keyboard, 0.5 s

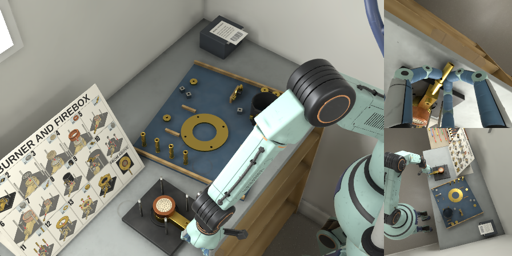R 22 1214 581, -9 99 14, -61 5 -79, 6, tips 0 -21 132, 5 3 134, -6 3 133. Base. Camera 1229, 0 78 62, 100 0 0

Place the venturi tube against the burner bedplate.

> a7 r7 w6 k4 l6 x1 thumb 0 3 -2 index -4 -2 -4 middle 3 -1 -2
